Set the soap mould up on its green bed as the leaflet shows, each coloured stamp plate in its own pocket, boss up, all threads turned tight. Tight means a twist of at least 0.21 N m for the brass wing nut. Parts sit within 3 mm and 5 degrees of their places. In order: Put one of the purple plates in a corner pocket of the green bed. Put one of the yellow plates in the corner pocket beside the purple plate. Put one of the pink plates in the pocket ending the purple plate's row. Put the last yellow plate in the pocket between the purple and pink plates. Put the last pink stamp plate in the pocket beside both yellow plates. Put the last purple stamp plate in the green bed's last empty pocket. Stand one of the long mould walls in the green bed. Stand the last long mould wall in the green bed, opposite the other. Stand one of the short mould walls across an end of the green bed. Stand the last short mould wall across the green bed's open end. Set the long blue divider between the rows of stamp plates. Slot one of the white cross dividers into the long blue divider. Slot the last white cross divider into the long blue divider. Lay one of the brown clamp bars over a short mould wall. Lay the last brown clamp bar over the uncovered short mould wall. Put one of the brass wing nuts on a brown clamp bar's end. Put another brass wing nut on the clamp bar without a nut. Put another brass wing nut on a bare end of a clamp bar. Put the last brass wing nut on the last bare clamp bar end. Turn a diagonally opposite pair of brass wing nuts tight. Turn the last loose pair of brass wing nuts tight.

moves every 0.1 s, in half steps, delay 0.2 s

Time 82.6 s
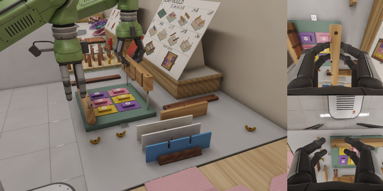C527 R449568392500600501462499593047t519469646i518532646m482532647r482468646e390529348 L486567452500600500593500537018t518517646i518483646m482483646r482517646e410520452

hold
hold
hold
hold
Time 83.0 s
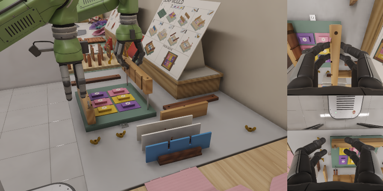C527 R449568392500600501462499593047t519468646i518532646m482532647r482468646e390529348 L486569452500600500593500537018t518517646i518483646m482483646r482517646e410521452

hold
L498510501
L498524501
L498534501
L497538499
L497542499
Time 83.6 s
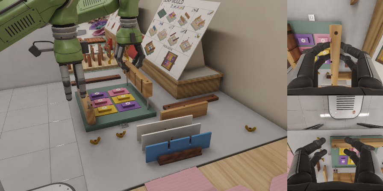C527 R449568391500600501462499593047t519469646i518532646m482532647r482468646e390529348 L486573452500600500593500537018t518517646i518483646m482483646r482517646e410522452

L497542499
L500538500
L501530502
L498518501
